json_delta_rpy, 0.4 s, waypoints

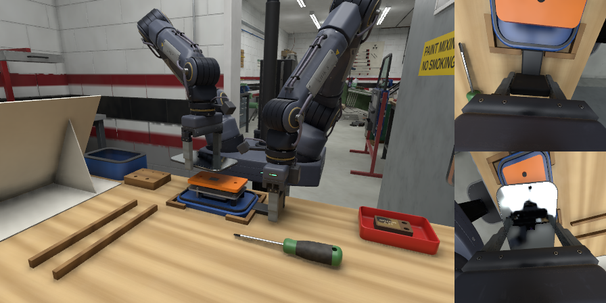R 411 -50 987, 0 0 -100, 98 -20 0, 101. L 430 159 897, 0 0 -100, -100 1 0, 64. Base. Camera 982 274 1198, -88 -39 -28, -41 91 1

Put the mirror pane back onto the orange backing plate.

{"right": {"position": {"x": 16.5, "y": 51.2, "z": -18.0}, "rotation": {"roll": 0.3, "pitch": -0.3, "yaw": 11.1}, "grip": 0.83}, "left": {"position": {"x": -0.1, "y": 0.4, "z": -1.8}, "rotation": {"roll": 0.0, "pitch": 0.0, "yaw": 0.2}, "grip": 0.49}, "base": {"forward": 0.3, "left": -0.7, "turn_left": 0.0}}
